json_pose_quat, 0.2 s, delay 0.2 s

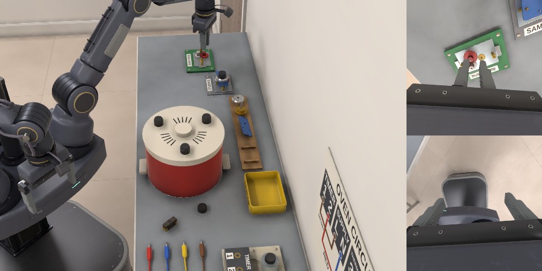R 357 -120 183, 0 0 -100, 0 -100 0, 110. L 133 745 75, 0 0 -100, 28 -96 0, 18. Base. Camera 1182 -566 1164, -46 57 -68, 78 63 0
{"right": {"position": [0.357, -0.120, 0.183], "rotation": [0.001, 1.000, 0.000, -0.001], "gripper": 0.110}, "left": {"position": [0.133, 0.745, 0.075], "rotation": [0.002, 0.990, 0.142, 0.000], "gripper": 0.018}, "base": [0.000, 0.000, 0.000]}

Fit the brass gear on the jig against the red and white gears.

{"right": {"rotation": [0.000, 1.000, 0.000, -0.001]}, "left": {"position": [0.211, 0.699, 0.097], "rotation": [0.000, 0.983, 0.184, -0.001]}}
